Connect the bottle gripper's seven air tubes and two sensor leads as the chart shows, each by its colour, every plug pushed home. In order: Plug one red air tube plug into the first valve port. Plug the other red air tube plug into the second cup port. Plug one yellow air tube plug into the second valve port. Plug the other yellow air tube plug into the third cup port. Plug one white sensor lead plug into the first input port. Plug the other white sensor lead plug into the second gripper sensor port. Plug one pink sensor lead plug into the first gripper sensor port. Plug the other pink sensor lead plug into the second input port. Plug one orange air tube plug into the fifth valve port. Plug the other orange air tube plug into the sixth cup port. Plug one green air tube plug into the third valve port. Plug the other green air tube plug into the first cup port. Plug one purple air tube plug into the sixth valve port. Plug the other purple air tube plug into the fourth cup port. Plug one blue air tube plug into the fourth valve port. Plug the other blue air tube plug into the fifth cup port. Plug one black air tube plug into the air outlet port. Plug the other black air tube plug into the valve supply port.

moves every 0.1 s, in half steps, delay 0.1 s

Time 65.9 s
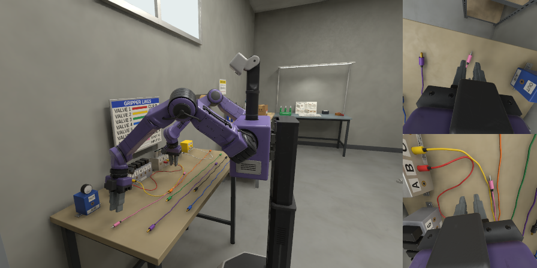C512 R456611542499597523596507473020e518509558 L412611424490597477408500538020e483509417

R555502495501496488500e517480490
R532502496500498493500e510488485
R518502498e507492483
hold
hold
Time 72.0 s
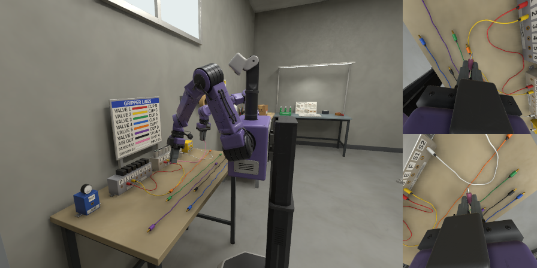C512 R500588605491598517588500548011e584512614 L460588494479597487446500584010e503487440

L499500504 B518499441
L502500501500502500500 B516499447
B512500458
L501498496 B508500472
R500498497
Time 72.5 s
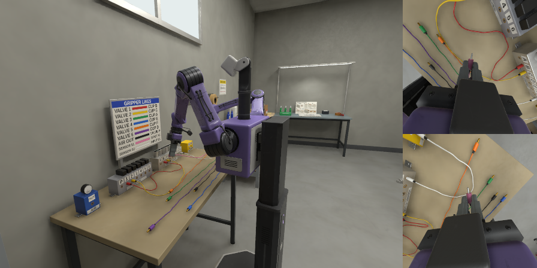C512 R517588621494598518596500529011e601513613 L454588521477597491464501593010e487487459

R497498498
L501500496
R500498497
L500500500500498500500
hold
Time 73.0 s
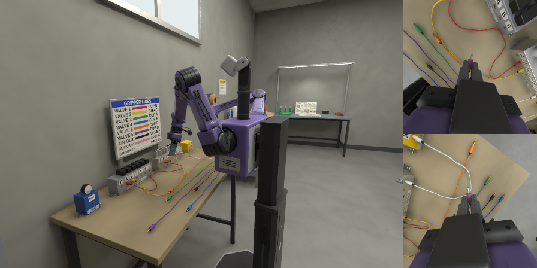C512 R518588622495598518596500528011e602512612 L454588522477597492466500594010e485487460

hold
hold
hold
R496498509500494500500e500510507 L508500520502504501500
R491498523500488500500e500524517 L517498549504508501500
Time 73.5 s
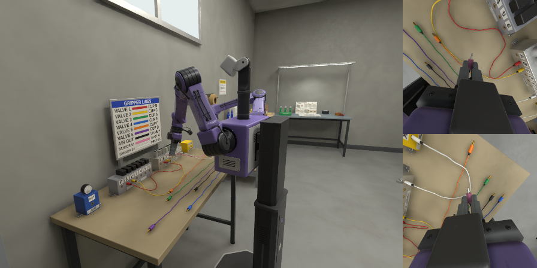C512 R519588622495598518596500527011e603512612 L454588523477597491466500594010e485487461

R484500543500480500500e500540527 L528498584506516502500
R479500557500476500500e497550532 L538496613508520503500
R477498567500472500500e494552533 L544498627509524501500
R476496569502470501500e490540525 L546496631509526501500
R475496566502468501500e486526517 L546496631512526501500
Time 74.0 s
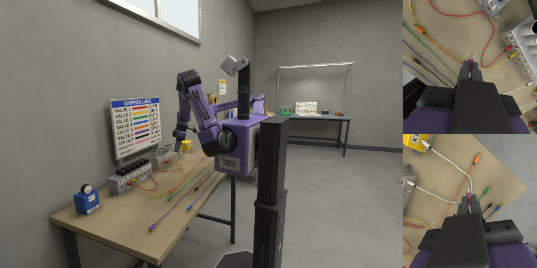C512 R516588630493598517592500539011e602520618 L459588538475597497475497597010e486489472

R475498563502468501500e481516513 L546498631512526501500
R472500564502468501500e475510511 L545502633512526501500
R469508564502468501500e469510512 L540510634514528500500
R461526561500468500500e457506511 L525528633517530500500
R452546554500468500500e446508513 L509548629520532500500
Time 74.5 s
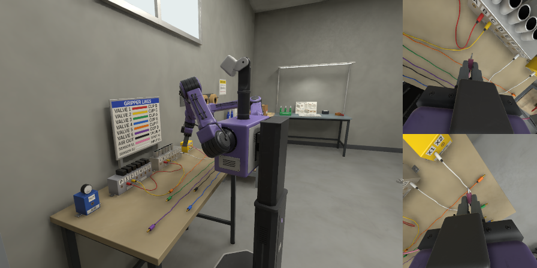C512 R509588646489598515578500562011e597524621 L470588570475596509496489599010e486496490

R444564544502468501500 L492570617522532501500
R439578538502468501500 L479584608524534500500
R440586533500468503500 L472592601526534499500
R439588530500468503500 L470592594527534497500
R443586525500466503500 L469584581525532496500
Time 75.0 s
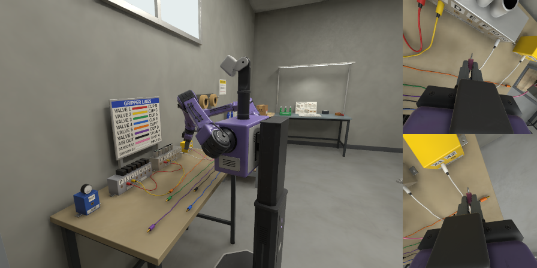C512 R498602656486598511561500579011e583528624 L470603596481594529520475595010e480513505

R447578523500466503500 L468574566525530496500
R454556516500474503500 L466550547520522497500e454576506
R464532513502484501500 L469530530513514499500
R477512505 L478512514
R489502502502498501500
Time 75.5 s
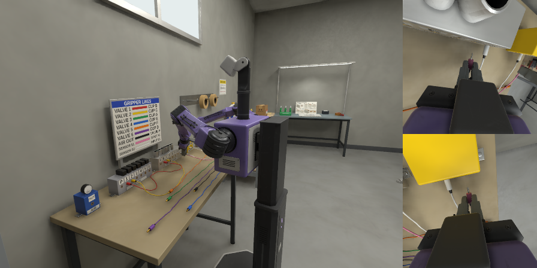C512 R487617661483598507542501591011e569536625 L463617610491588546537460584010e471531509

hold
hold
hold
hold
hold
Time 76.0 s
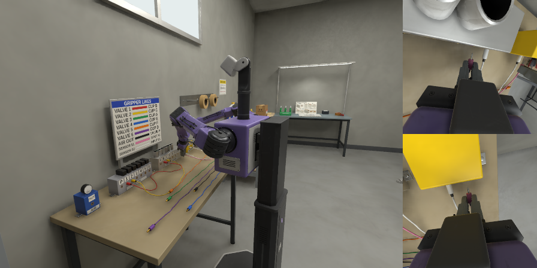C512 R485617662482598508541500591011e568536625 L462618610491588547538459583010e470532509

hold
R498498499
L498500499
R498500499
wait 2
R492502501502500504500 L492500504500500503500
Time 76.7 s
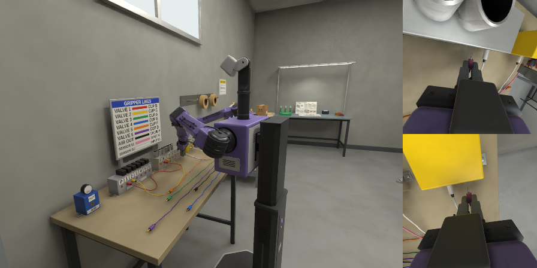C512 R485617662482598508541500591011e567536625 L461618610491588547538459583010e470532509

R482502504 L484500508502498504500
R475502507502500504500 L477502511502498504500
R474502509 L477502511
R477500508 L479502509
R479500509500500503500 L480500508
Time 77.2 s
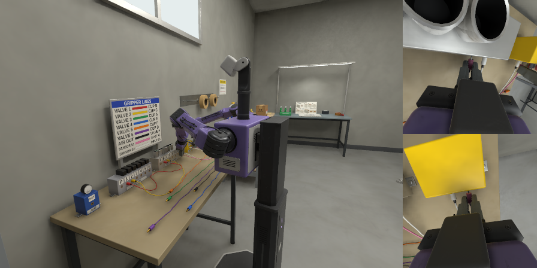C512 R481618663481598509541500591011e565537625 L458618612489587547538459583010e470534510

R476500510501500506500 L477500511502498504500
R475502511503500507500 L475500511
R474502513e491512499 L474500513504498505500
R468500514 L468500514502498504500
R468498514500500497500 L465498514500500497500
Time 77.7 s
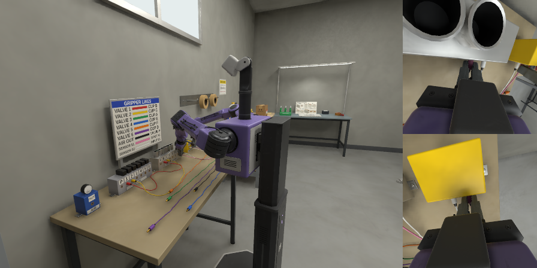C512 R479618664480597509541500591011e561539624 L457618613489587547538460583010e470537511

R470500511497500490500 L468498514499504492500
R480502508497500493500 L473500510499502494500
R481502506503500507500 L480502508503498502500
R488502504503500510500 L487502505
R496502499 L494502501502498504500
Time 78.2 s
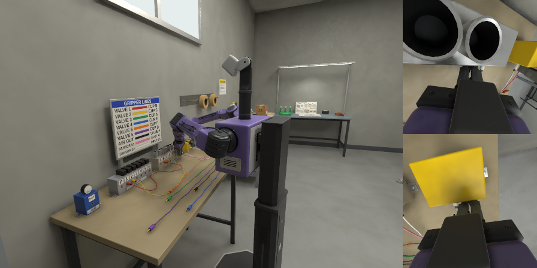C512 R478617664483598508541500591011e556541623 L455618613492588546537460583010e468540511

R498502499 L498502499
R500502497 L500502497
R500502497500500500500 L500502500
R500502497
L498500499500500500500
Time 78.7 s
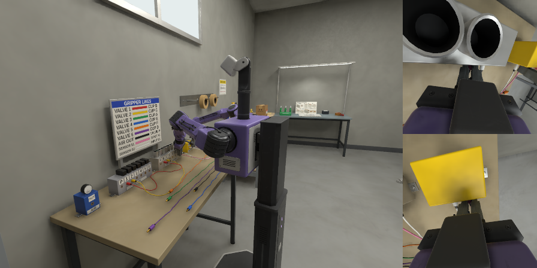C512 R478617664482598509541500591011e560539624 L455618613491588547537459583010e469537510

hold
hold
R500502497497500500510 L498500499500500500510
R500502497498500499509
hold
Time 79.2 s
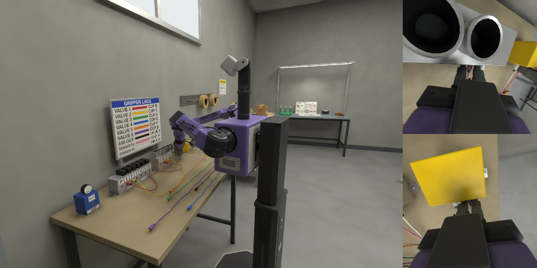C512 R478617664482598508541500591021e560539624 L455618613491588547538459583020e469537510

hold
R503496500 L503498500
R510482497500502500500 L510484500500496500500
R516466494500508503500 L514468498497492500500
R527458497500520503503 L513454485496484502500e515454493
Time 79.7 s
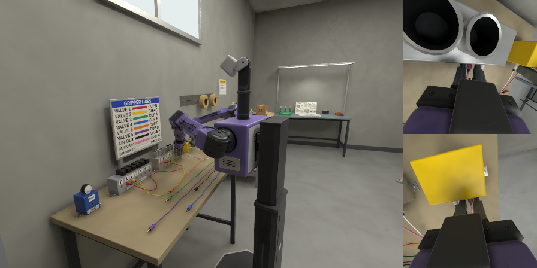C512 R479616664483598508542500591020e560539624 L456617613491588547537459584020e469537510

R533462502500530503500 L506452465493478503500
R537474509500538500500 L490466441490470503500
R534486514500540500500e524482500 L475482425489464502500
R532496518500542500500e519490501 L467496415489460502500
R532500518500542500500e517490500 L464498413489460502500
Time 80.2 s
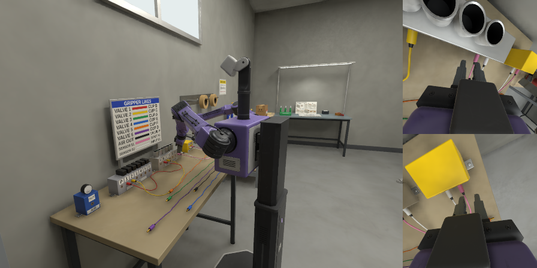C512 R486610665484598513563500578023e567532624 L455609603480590539520465592020e473524507

R533498519502542501500e516488499 L465500411487460501500
R533496519502542501500e514486498 L465498411488460499500
R533498519502542501500e511488498 L468500411488460499500
R532498518501542498500e507488497 L468500414488462499500
R527498514501536498500 L470500425488468499500
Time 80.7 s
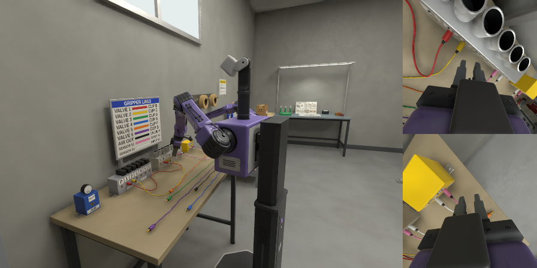C512 R493609670488598518585501553023e571530624 L448609584471593524491472596020e477513502

R522498511501528498500 L477500439491474499500
R514500508502518501500 L487500464494484498500
hold
R502500501500502500500
hold
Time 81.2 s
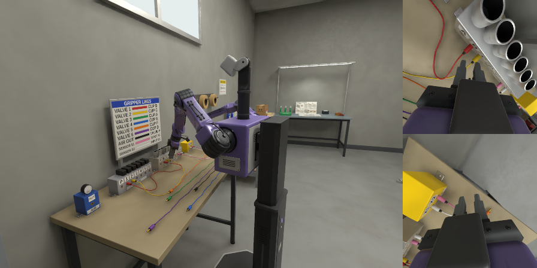C512 R497609672491597521592500538023e572528623 L444609574469594515477477595020e478508499

hold
B499500501
B491500508
B476500521
L503496495 B460499535
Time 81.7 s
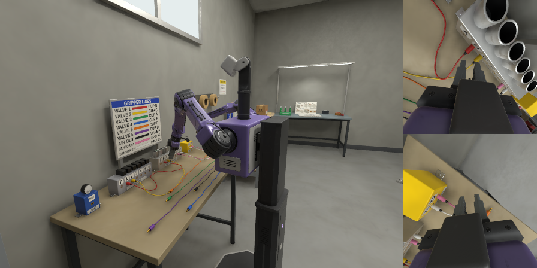C512 R496610670492598520592500540023e572528623 L444610572469594514476478594020e479509498

R504490491 L507492490 B450498545
L505492489 B447498547
B452498541
B465499531
R497508508 B482499516
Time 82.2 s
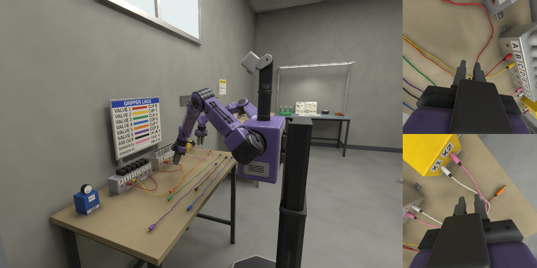C512 R493608645488597519585500553023e574528611 L457608540467594510462477590020e500508475

R497508508 L494506508
hold
hold
hold
hold
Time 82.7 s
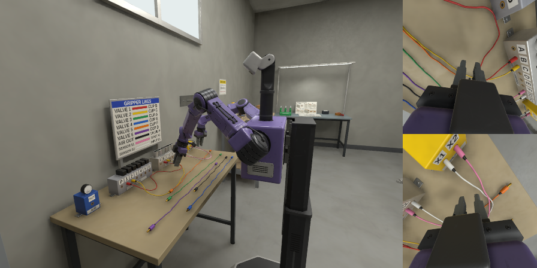C512 R492610643488598519584500554023e575528609 L457609538467594509461478589020e504509470

hold
hold
hold
hold
hold
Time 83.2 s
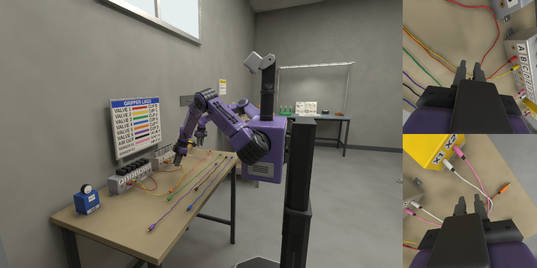C512 R493610643488598519584500554023e575528609 L457609538467594509461478589020e504509471

R506500502500508500500 L500500486498494499500 B500500500
R513500506500516500500 L498502472497486498500
R522502513502526501500 L496502448495476497500
R530502516502534501500 L495502430493468495500
R534502517502542501500 L496500419492462494500
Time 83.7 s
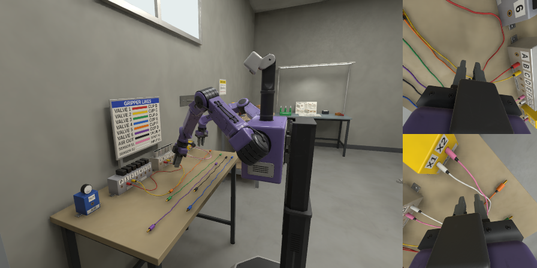C512 R495610645490597520589500545023e576527608 L457609532468595504452480586020e505507470

R536502518502544501500 L497502414490460493500e504484483
R536502518503544500500 L495504413490460493500e500486480
R537502521503544500500 L495504413490460493500e498488479
R536502518501544498500 L497504414491460491500
R536502518501544498500e507494497 L500504414491460491500
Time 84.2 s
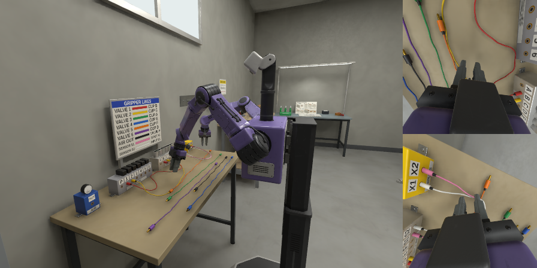C512 R503610649496597524599500516023e577525608 L456610515473596491430487570020e506504466

R536502518501544498500 L499504416493460490500
R538502519503544500500 L499502416493460490500
R536502518503542500500 L500502421494462491500
R533502516503538500500 L499502428496466492500
R526502511500530500500 L499502446497474493500e487498476
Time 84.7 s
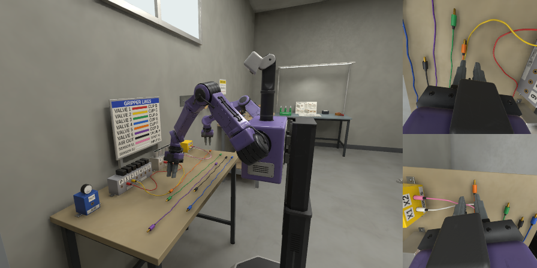C512 R511611653505597525598500479023e578523607 L456611495485596478410496544020e505501461

R519500508500522500500 L499502463497482493500
R511500505500512500500 L501502478498490496500
R505500503500506500500 L499500487498494499500
hold
hold
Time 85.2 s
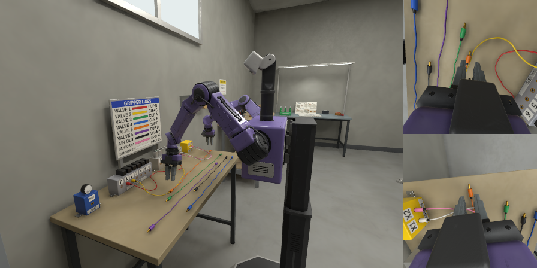C512 R515611655508597524594500467023e578522607 L456611488491597475406500534020e503501457

hold
hold
R498518499500502500500 L502516501504504498500
R501538498500504500500 L504534501510508497500
R501562498501506498500e481528506 L507558500513512495500
R500572500e480534508 L504570501513512495500
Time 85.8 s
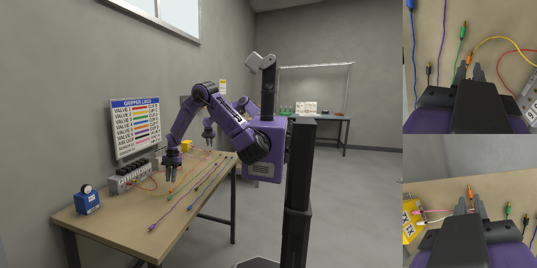C512 R515615655509597524594500465023e576523607 L456614488492597479407500536020e502501457

R498566499 L504564501
R500548500 L502548501504504498500
R501524498 L502524501
hold
R501500498
